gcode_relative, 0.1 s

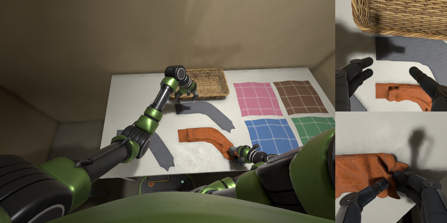R 245 -380 819, 13 9 -99, -81 -57 -16, 6, tips 0 -11 142, 12 12 144, -12 13 144. L 560 -134 927, 0 0 -100, 0 -100 0, 65, tips 0 42 146, 12 -40 147, -12 -40 147. Base. Head -3 62. Camera 97 -5 1663, 47 -2 -88, -5 -100 0

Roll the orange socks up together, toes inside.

T1 G91 G1 X0.4 Y0.2 Z0.2 A0.0 B0.0 C0.0 S11.3
T2 G91 G1 X0.0 Y0.0 Z0.0 A0.0 B0.0 C0.0 S65.2
